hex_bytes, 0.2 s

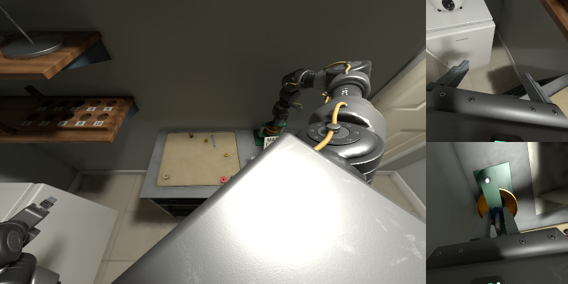R 385 642 618, 0 100 0, -1 0 -100, 26. L -547 474 67, -61 69 38, 54 0 84, 110. Base. Head -41 54. Camera 812, 0 81 59, 100 0 0

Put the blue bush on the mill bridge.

800800800800800800A6F800800800800800800000800800800800800
